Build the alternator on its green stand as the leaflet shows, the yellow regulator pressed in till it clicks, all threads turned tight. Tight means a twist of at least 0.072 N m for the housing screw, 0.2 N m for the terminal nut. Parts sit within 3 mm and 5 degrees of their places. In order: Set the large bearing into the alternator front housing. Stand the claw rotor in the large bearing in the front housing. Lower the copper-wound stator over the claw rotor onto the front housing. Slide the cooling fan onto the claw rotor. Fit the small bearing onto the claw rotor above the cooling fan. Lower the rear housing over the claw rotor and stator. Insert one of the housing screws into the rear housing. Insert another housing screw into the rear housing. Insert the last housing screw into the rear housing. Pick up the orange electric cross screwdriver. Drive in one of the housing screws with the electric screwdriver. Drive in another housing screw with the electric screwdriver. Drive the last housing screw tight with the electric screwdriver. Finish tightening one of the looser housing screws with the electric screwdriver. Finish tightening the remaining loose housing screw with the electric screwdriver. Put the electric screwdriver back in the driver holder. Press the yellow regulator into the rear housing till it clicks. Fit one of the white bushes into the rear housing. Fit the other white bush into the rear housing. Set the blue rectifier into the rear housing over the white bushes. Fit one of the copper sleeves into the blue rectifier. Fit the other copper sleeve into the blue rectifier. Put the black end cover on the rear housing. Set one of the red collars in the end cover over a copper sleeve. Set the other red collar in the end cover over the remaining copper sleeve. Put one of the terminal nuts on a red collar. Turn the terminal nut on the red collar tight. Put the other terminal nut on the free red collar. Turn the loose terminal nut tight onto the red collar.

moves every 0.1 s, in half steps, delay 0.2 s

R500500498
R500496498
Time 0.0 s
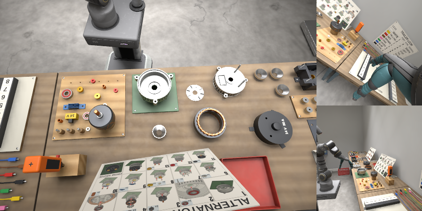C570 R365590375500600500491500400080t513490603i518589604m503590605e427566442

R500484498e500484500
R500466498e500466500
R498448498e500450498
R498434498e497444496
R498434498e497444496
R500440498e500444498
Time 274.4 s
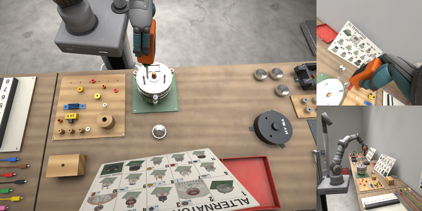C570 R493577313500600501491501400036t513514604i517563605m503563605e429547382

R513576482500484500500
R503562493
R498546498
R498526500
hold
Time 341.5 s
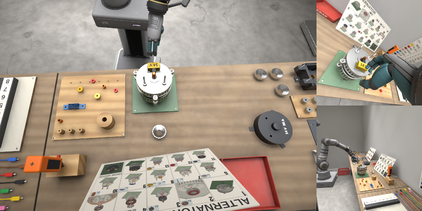C570 R495621346500600500468500405032t513517604i520562605m506562606e458544429

R361538436500480500500
R361540436500480500500
R361542436498482500500
R361544436498482500500
R361544436498482500500
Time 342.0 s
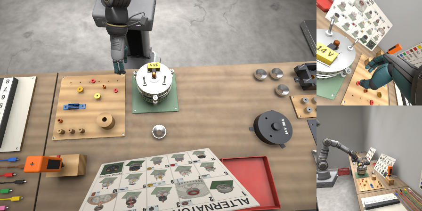C570 R469629334500600501480501402032t513517604i520562605m506562606e453544426

R361548436498482500500
R362550438498482500500
R364556440500482500500
R371558443500482500500
R379564447498482500500
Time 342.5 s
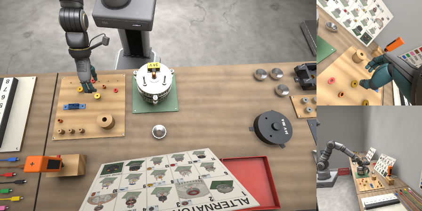C570 R438640319500600500494500400032t513517604i520562605m506562606e442549413

R399566456498486500500
R421566467498490500500
R452560480
R476552490498496500500
R493534495
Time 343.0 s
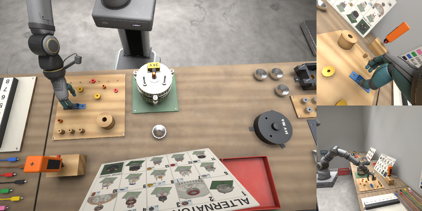C570 R416653309500600500505500400032t513517604i520562605m506562606e421564402

hold
hold
hold
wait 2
R500500502
hold
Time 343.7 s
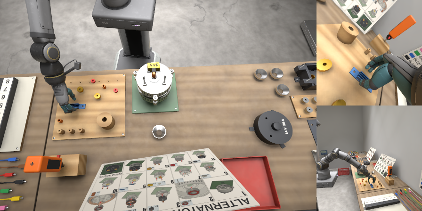C570 R414659308500600500506500400032t513517604i520562605m506562606e417569400

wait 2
R502512502
R504524501502500500500
R504532501
R502528500
R500518500
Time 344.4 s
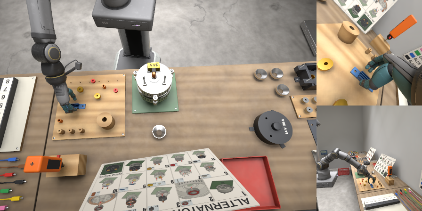C570 R414660309500600500506500400032t513517604i520562605m506562606e417570399

hold
hold
Rt500504500i500497500m500496500
Rt500506500i500495500m500494500
Ri500495500
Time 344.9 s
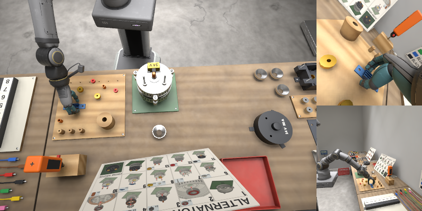C570 R415664309500600500506500400032t513517604i520562605m506562606e417572398

Rt500505500i500494500m500494500
Rt500504500i500494500m500494500
Rt500504500i500494500m500494499
Rt500499500i500494500m500499499
Rt500504499i499498499m500497499
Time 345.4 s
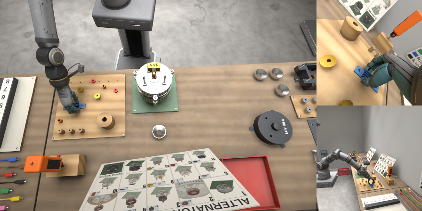C570 R415664309500600500506500400018t513523605i520555606m506554606e417572398

Rt501511497i499496498m499495498
Rt502518494i498495497m499492497
Ri499493498
Rt501517495i499492498m500492497
Rt501515495
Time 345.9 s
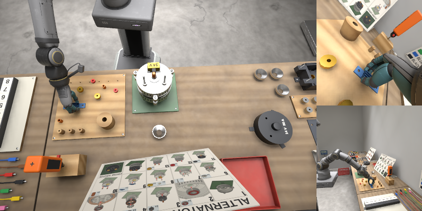C570 R415664309500600501506500400016t513524604i520552605m505552605e417572398

hold
hold
R500482500
R506464501
R521436503
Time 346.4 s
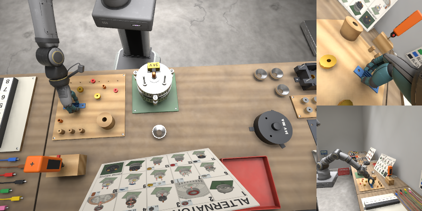C570 R415664309500600500506500400015t513525604i520552605m506552606e417572398

R539418505
R566406509
R589400511
R610402514
R618406514
